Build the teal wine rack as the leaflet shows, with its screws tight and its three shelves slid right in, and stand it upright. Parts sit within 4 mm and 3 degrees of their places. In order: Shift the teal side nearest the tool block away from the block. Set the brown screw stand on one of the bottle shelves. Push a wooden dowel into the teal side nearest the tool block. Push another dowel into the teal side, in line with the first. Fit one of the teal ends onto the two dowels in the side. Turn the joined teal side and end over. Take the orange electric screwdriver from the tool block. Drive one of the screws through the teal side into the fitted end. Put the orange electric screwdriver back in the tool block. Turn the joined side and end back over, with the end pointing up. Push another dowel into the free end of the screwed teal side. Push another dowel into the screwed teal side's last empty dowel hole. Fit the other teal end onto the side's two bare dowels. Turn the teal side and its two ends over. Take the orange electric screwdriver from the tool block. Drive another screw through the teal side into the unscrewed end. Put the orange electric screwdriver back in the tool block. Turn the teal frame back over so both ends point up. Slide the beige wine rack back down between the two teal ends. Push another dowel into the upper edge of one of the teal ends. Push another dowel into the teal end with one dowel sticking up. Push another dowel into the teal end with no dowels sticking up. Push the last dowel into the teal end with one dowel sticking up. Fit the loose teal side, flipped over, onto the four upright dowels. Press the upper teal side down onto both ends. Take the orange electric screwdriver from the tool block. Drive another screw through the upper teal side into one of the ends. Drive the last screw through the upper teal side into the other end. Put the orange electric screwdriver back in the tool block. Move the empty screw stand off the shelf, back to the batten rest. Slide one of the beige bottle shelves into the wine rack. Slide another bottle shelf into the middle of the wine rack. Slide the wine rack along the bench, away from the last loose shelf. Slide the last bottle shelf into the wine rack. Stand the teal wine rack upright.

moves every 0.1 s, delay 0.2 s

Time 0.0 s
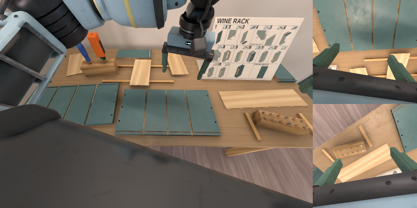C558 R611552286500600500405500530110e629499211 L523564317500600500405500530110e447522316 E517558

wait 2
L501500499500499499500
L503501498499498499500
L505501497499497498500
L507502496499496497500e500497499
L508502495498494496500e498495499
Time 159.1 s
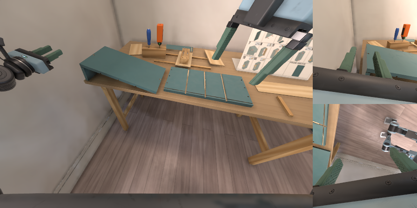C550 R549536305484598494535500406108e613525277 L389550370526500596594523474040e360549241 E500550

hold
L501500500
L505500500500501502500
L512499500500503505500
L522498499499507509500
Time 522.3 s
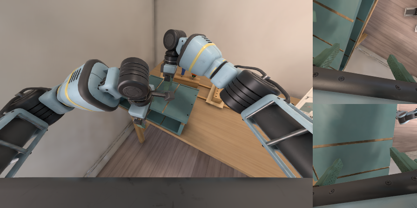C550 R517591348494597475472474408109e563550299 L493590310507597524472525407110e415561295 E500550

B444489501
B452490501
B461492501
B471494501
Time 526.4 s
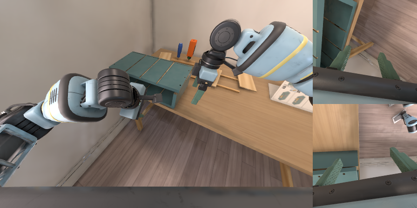C550 R547580325486599498471494404109e616542278 L488588319524583550472555421062e401570283 E500550

R514503493 L486500540523504490500
R505502498501500500500 L485500541524504490500e474515472
L484501540525504489500e479516473
L485501539525504489500e486519474
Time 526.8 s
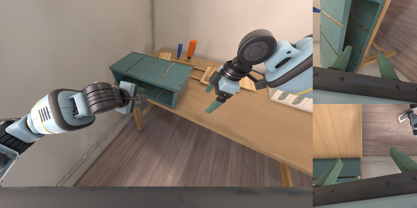C550 R556582320483598505471500404109e625544271 L482588336538559571479581445059e389577272 E500550

L485502538524503489500e495524477
L485502537523503489500
L487504533522503491500
L490503525517502493500
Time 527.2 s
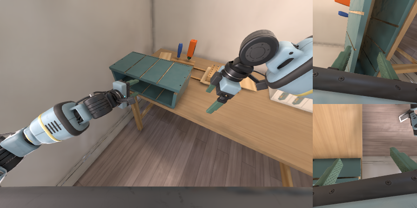C550 R556582320483598505471500404109e625544271 L476589353549524584491597478059e386586262 E500550

L493503515510501495500
L496501507505500497500
hold
hold
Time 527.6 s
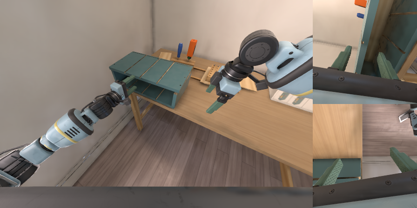C550 R556581320483598505471500404109e625544271 L472589362553501585500600499059e392595258 E500550

hold
hold
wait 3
L503501500500498500500
L507501500500496500500
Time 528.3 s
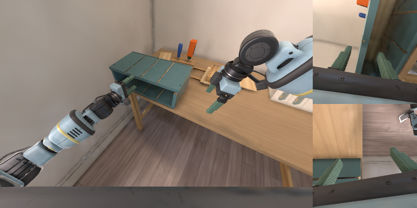C550 R556581320483598505471500404109e625544271 L472589362552500585500600500059e392596258 E500550

L511500504500496500500
L513500510500496500500
L513500516
L512500520
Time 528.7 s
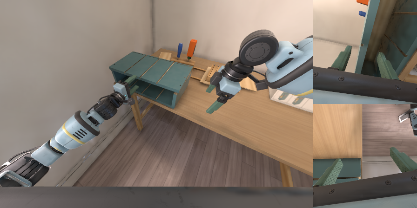C550 R556581320483598505471500404109e625544271 L476590364547500588500600500059e398599259 E500550

L512500522
L512500522
L511500521
L510500519
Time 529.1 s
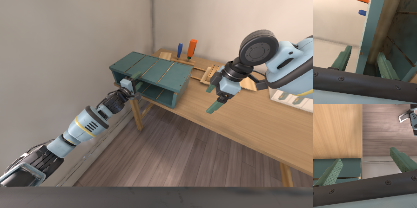C550 R556581320483598505471500404109e625544271 L481590373547500588500600500059e406598266 E500550

L507500514
L504500509
L502500504
hold
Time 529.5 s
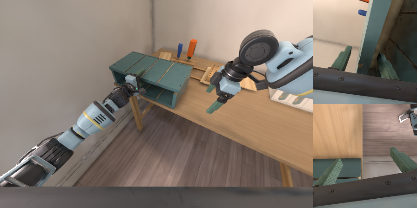C550 R556581320483598505471500404109e624544271 L484590380547500588500600500059e412597270 E500550

hold
L500500500500500500460
L500500500500500500460
L500500500500500500460
L500500500500500500462
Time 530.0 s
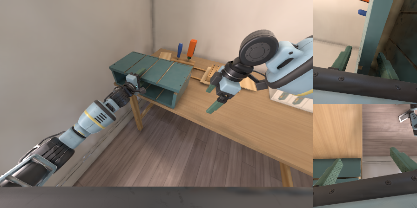C550 R556581320483598505471500404109e625544271 L485590380547500588500600500045e412597271 E500550

hold
hold
hold
hold
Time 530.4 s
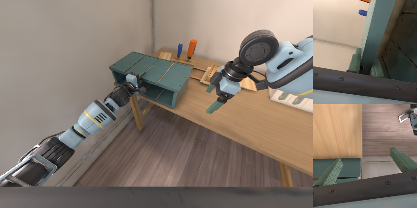C550 R556582320483598505471500404109e625544271 L485589380547500588501600500018e412597271 E500550

hold
L500499500
L499495500
L499487500
L499478500
L499470500501499500500e491483510
L499461499503500499500
L501448496501501500500
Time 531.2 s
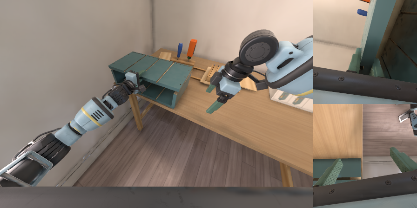C550 R556582320483598505471500404109e624544270 L484586379546507588497600494018e407589274 E500550

L499446493495501502500
L496445493490500505500
L495449492488500507500
L495450492485500509500
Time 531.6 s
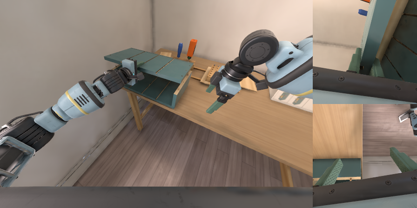C550 R556582320483598505471500404109e625544270 L483570377546522586490597480018e399567282 E500550

L494450492483499510500
L494452491482500512500
L494456490483502514500
L494460491484505516500
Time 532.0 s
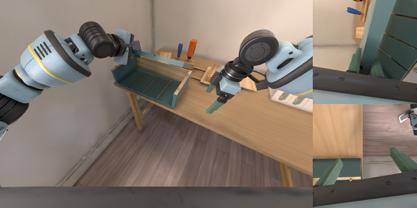C550 R556582320483598505471500404109e625544270 L481552373539558571471581449018e403542289 E500550

L495464492485509517500
L496471493488513517500
L497477494492517517500
L497484496495521516500
